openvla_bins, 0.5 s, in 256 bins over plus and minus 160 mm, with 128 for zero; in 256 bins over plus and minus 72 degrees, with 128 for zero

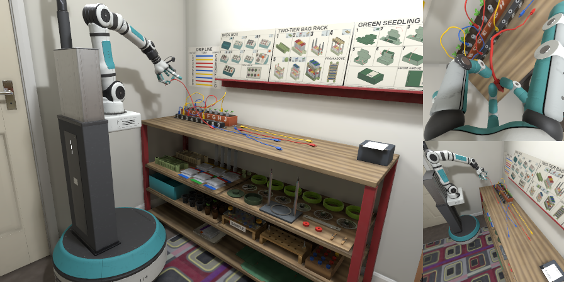R -264 -387 1757, 48 71 51, -74 65 -20, 22, tips 0 -18 133, 112 -36 130, 12 16 133, -12 15 133, -113 -37 129. Base. Camera 1173, 2 -96 -27

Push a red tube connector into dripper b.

106 53 167 152 118 102 12 128 127 128 128 128 128 127 127 127 129 128 128 128 128 128 128 128 128
